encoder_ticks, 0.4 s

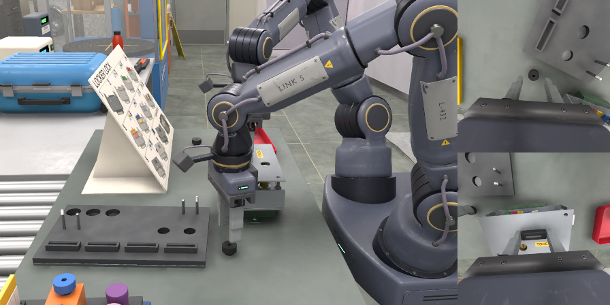R joints -14 26 30 99 -29 74 57, 381 -25 121, 0 0 -100, -3 -100 0, 51. L joints -18 23 -7 104 -20 59 38, 435 166 56, 0 0 -100, 26 -97 0, 46. Torso joints 441. Base. Camera 515 888 505, -10 -92 -39, -100 10 2
1887,2349,2389,3177,1720,2893,2697,51,1839,2309,1965,3227,1825,2721,2475,46,441,0,0,2048

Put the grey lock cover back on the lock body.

1889,2355,2384,3191,1715,2874,2701,41,1839,2309,1965,3227,1825,2721,2475,46,441,0,0,2048
